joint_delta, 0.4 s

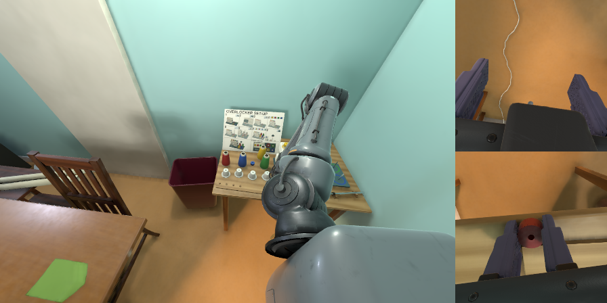R joints 53 122 -137 119 -9 -9 156, -51 -536 17, 0 0 -100, 100 3 0, 27. L joints 15 -9 -29 82 -1 -99 32, 463 -7 9, 0 0 -100, 0 -100 0, 94. Torso joints 411. Base. Head -86 44. Camera 166 -82 799, 5 -72 -69, -100 -7 0

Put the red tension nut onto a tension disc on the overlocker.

R391602619521465598387473 B500500500
